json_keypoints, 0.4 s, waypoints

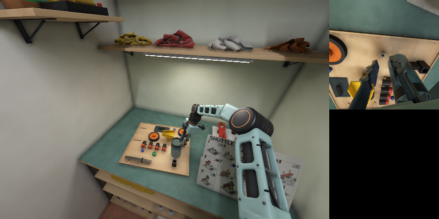R 600 240 75, -14 24 -96, -87 -50 1, 33. Base. Camera 4 165 756, 78 28 -56, 33 -94 0
{"arm": {"points": [617.0, 211.4, 189.9, 622.8, 252.8, 74.4, 576.8, 226.4, 74.8]}, "base": [0.0, 0.0, 0.000]}

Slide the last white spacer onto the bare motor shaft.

{"arm": {"points": [616.6, 210.0, 152.2, 622.8, 251.9, 36.9, 576.8, 225.5, 37.0]}}
